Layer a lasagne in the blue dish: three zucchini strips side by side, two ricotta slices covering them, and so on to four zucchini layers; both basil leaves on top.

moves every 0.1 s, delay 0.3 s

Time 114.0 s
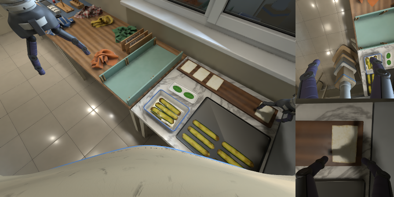C560 R671650312510599509570500428087t500448646i500552647e634547270 L434565324500600500579501562126t500575646i500426647e401485280 E500560

hold
R498497499
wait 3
R498504499
R498510499501499500500
R498512500
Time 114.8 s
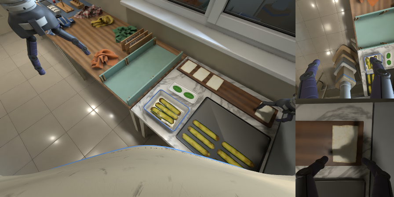C560 R671650313510599509570500428087t500448646i500552647e634547270 L434565324500600500579501562126t500575646i500426647e401485280 E500560

R498511500
R499508499
R498505498
hold
hold
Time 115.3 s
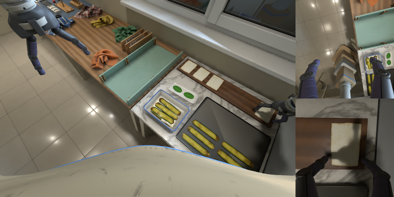C560 R671656313510599510570500429087t500448646i500552647e631553272 L434565324500600500579501562126t500575646i500426647e401485280 E500560

R499499499
hold
hold
Rt500507500i500494500
Ri500489500
